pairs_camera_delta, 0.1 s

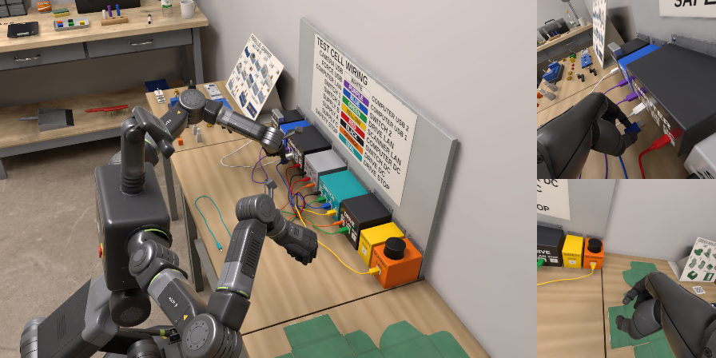R 84 193 1324, 4 63 77, 99 10 -13, 11, tips 15 28 124, 15 65 125, 6 43 74, -10 40 66, -21 39 60. L 57 -75 2002, 30 69 66, 26 61 -75, 2, tips 19 -35 124, 16 -59 125, 7 -45 62, -10 -43 56, -22 -42 51. Base. Camera 1183, 0 -81 -59

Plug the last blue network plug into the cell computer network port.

R: position x=+0 y=+0 z=+0 thumb thumb_x=+0 thumb_y=+0 thumb_z=+0 index index_x=-1 index_y=+0 index_z=+0 middle middle_x=+0 middle_y=+0 middle_z=+0 ring ring_x=+0 ring_y=+0 ring_z=+0 little little_x=+0 little_y=+0 little_z=+0 | L: position x=+2 y=+0 z=+1 rotation rx=-0.5 ry=+0.1 rz=+0.8 grip=-2 thumb thumb_x=+3 thumb_y=-37 thumb_z=-19 index index_x=+8 index_y=+37 index_z=-22 ring ring_x=+0 ring_y=+0 ring_z=+0 little little_x=+1 little_y=+1 little_z=+0 | base forward=+0 left=+0 turn_left=+0.0
